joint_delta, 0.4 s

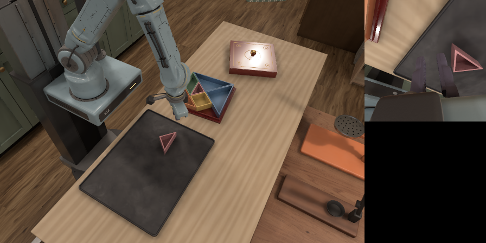R joints -14 31 -10 125 5 29 -64, 465 42 81, 0 0 -100, 77 -64 0, 17. Torso joints 532. Base. Camera 818 -542 881, -30 55 -78, 87 50 1

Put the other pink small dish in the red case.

R681519600464366507190500
